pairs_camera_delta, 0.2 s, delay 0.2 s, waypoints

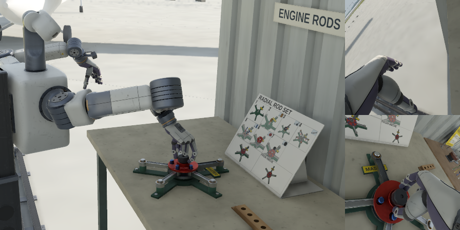R 41 160 1754, -4 95 32, 88 18 -43, 47, tips 15 16 124, 23 78 125, 7 78 125, -10 40 66, -21 39 60. L -392 -151 2275, -3 95 32, -52 26 -82, 96, tips 15 12 123, 21 -106 124, 4 -106 125, -13 -107 122, -28 -104 102. Base. Camera 796, 3 -95 -32

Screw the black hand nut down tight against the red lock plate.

R: position x=+2 y=+0 z=+0 rotation rx=+1.3 ry=-28.1 rz=-9.7 grip=-1 thumb thumb_x=+0 thumb_y=+3 thumb_z=+0 index index_x=+0 index_y=-2 index_z=+0 middle middle_x=+0 middle_y=-3 middle_z=+0 ring ring_x=+0 ring_y=+0 ring_z=+0 little little_x=+0 little_y=+0 little_z=+0 | L: position x=+1 y=+0 z=+0 rotation rx=+0.0 ry=+0.0 rz=+0.0 | base forward=+0 left=+0 turn_left=+0.0
